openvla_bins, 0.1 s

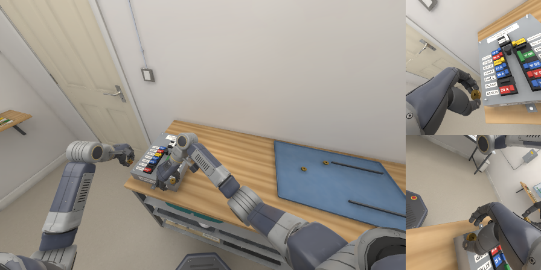R -150 224 619, 0 73 68, -84 36 -39, 42, tips 16 14 125, 24 71 125, 6 71 125, -10 40 66, -21 39 60. L -348 125 638, 0 73 68, 4 68 -73, 17, tips 14 -31 124, 24 -63 125, 6 -63 126, -10 -43 56, -22 -42 51. Base. Head -3 43. Camera 671, 0 -73 -68

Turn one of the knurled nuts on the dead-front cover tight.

125 129 126 128 128 128 101 128 129 128 128 128 128 128 128 128 128 128 128 128 128 128 128 128 128 128 128 128 6 128 128 128 128 128 128 128 128 128 128 128 128 128 128 128 128 128 128 128 128
